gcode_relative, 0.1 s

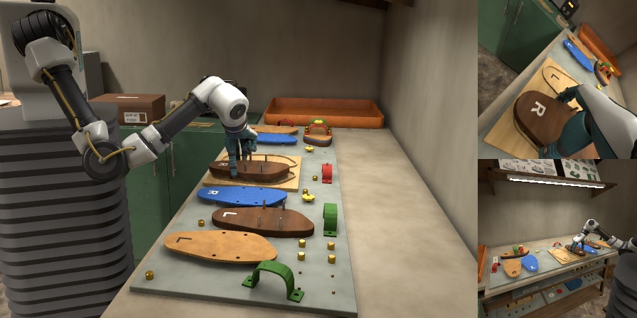R 478 -242 54, 6 -1 -100, 43 90 2, 86, tips 15 -3 125, 24 96 126, 6 100 125, -10 42 56, -22 42 51. Base. Camera 236 -1241 429, 23 92 -33, 97 -24 -1

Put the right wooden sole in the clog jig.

G91 G1 X0.0 Y0.0 Z-3.0 A0.0 B0.0 C0.0 S71.3
